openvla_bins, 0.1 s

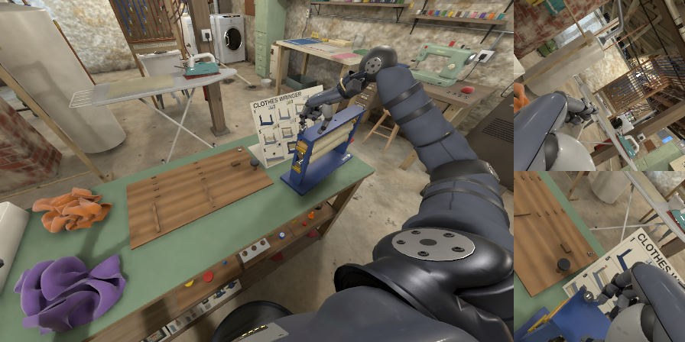R 184 -144 569, 0 70 71, -82 -41 40, 25, tips 15 20 124, 15 77 125, 6 44 74, -10 40 66, -21 39 60. L -465 132 278, 36 -78 52, 93 28 -23, 96, tips 15 12 123, 21 -106 124, 4 -106 125, -13 -107 122, -28 -104 102. Base. Head -26 46. Camera 582, 0 -70 -72

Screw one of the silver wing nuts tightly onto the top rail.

128 131 126 129 138 139 56 128 128 128 128 127 128 128 128 128 128 128 128 128 128 128 128 128 128 128 128 128 255 128 128 128 128 128 128 128 128 128 128 128 128 128 128 128 128 128 128 128 128
